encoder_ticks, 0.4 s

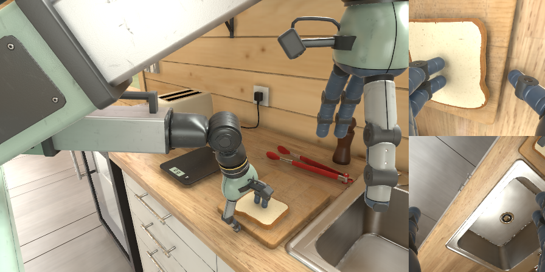R joints 34 115 152 0 -115 -74, 479 -459 313, 0 0 -100, 77 64 0, 126, tips 0 -75 146, 12 74 147, -12 74 147. L joints -42 86 188 -12 -73 44, 575 -234 33, 30 0 -96, -96 0 -30, 71, tips 0 45 145, 12 -44 147, -12 -44 146. Torso joints 715. Camera 200 -555 451, 57 72 -40, 77 -64 -6
2434,3359,152,2050,736,1212,126,0,-75,146,12,74,147,-12,74,147,1574,3021,188,1913,1221,2549,71,0,45,145,12,-44,147,-12,-44,146,715

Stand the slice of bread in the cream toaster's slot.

2434,3359,152,2050,736,1212,126,0,-75,146,12,74,147,-12,74,147,1562,3013,178,1897,1236,2566,64,0,40,145,12,-40,147,-12,-40,146,715
